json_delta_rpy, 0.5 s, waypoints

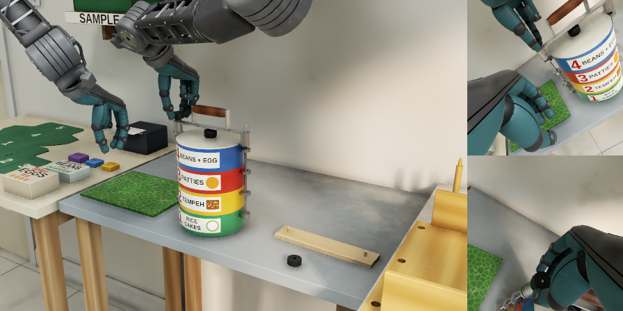R 62 87 1013, 0 -1 -100, 99 -17 0, 21, tips 15 27 124, 24 64 126, 7 63 125, -10 42 60. L -99 140 972, 0 0 -100, -100 0 0, 16, tips 15 -31 124, 24 -62 125, 6 -62 125, -10 -40 66. Base. Camera -814 -603 1294, 80 50 -33, 53 -85 0

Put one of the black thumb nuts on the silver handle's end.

{"right": {"position": {"x": -0.4, "y": -0.1, "z": -0.9}, "rotation": {"roll": 0.0, "pitch": 0.1, "yaw": 0.0}, "grip": 0.34, "thumb": {"thumb_x": -0.1, "thumb_y": -6.0, "thumb_z": 0.2}, "index": {"index_x": 0.3, "index_y": 5.6, "index_z": 0.1}, "middle": {"middle_x": 0.0, "middle_y": 6.8, "middle_z": 0.0}, "ring": {"ring_x": 0.0, "ring_y": -0.5, "ring_z": 1.3}}, "left": {"position": {"x": -0.2, "y": 0.0, "z": 0.0}, "grip": 0.16, "thumb": {"thumb_x": -0.2, "thumb_y": 0.4, "thumb_z": 0.2}, "index": {"index_x": 0.3, "index_y": 0.3, "index_z": -0.8}, "middle": {"middle_x": 0.0, "middle_y": -0.1, "middle_z": 0.0}, "ring": {"ring_x": 0.0, "ring_y": 0.0, "ring_z": 0.1}}, "base": {"forward": 0.0, "left": -0.1, "turn_left": 0.0}}
